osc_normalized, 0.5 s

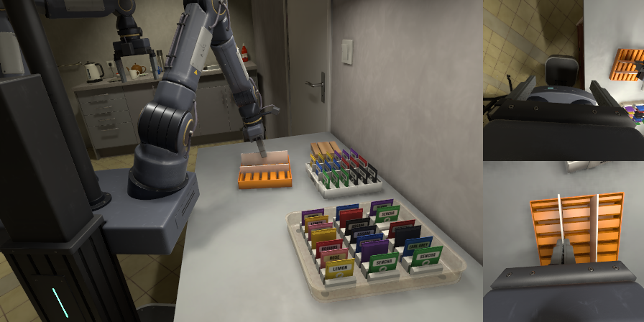R 374 -410 73, 1 -21 -98, -100 -5 0, 2. L 378 -1 381, 0 0 -100, 0 -100 0, 110. Base. Camera -605 -508 500, 89 17 -41, 13 -99 -11

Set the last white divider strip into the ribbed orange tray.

[0.004, 0.000, -0.078, -0.003, 0.048, -0.013, 1.00, 0.000, 0.000, 0.000, 0.000, 0.000, 0.000, -1.00, 0.000, 0.000, 0.000]
